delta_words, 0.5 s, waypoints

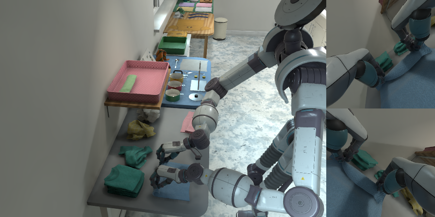R -19 1096 1119, -45 89 9, -89 -45 -3, 0, tips 20 48 154, 30 60 154, 6 62 155. L -42 1100 957, -45 89 7, 83 45 -32, 0, tips 21 -45 154, 30 -63 155, 6 -62 154. Base. Camera 1892, -1 56 83, 100 1 0

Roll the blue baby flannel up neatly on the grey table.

R right 21 near 4 tipaway 2 tipleft 12t502512496i499496498m500497498 L right 20 up 1 near 3 tipaway 2 tipleft 12t501487496i500505498m500502498 B500500500
